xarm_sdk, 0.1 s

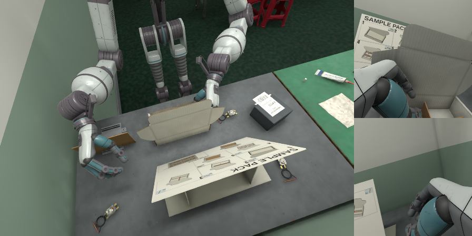R 696 -326 965, 49 60 -63, 85 -50 18, 16, tips 21 39 153, 30 76 154, 6 76 154. L 555 -13 890, 17 -74 -65, -98 -9 -16, 13, tips 22 -35 153, 24 -81 154, 9 -55 81. Base. Camera 888 -137 1489, -50 8 -86, 28 96 -8
right.set_servo_cartesian([696.4, -325.8, 964.7, 163.8, -48.9, 72.1])
right.set_gripper_position(114)
right.move_thumb(21.2, 39.4, 152.8)
right.move_index(30.2, 75.8, 154.2)
right.move_middle(5.7, 75.9, 154.1)
left.set_servo_cartesian([554.8, -12.9, 890.2, -166.4, -47.8, -94.7])
left.set_gripper_position(90)
left.move_thumb(21.9, -34.7, 153.0)
left.move_index(24.0, -80.8, 154.3)
left.move_middle(8.7, -54.7, 80.5)
base.move(0.0, 0.0, 0.0)

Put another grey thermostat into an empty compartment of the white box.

right.set_servo_cartesian([696.3, -326.0, 964.5, 163.8, -48.8, 72.1])
right.set_gripper_position(117)
right.move_middle(5.7, 76.2, 153.9)
left.set_servo_cartesian([540.9, 10.5, 907.5, -167.2, -45.3, -92.4])
left.set_gripper_position(99)
left.move_thumb(22.2, -34.7, 153.1)
left.move_index(23.5, -81.4, 154.3)
left.move_middle(8.7, -55.3, 89.1)
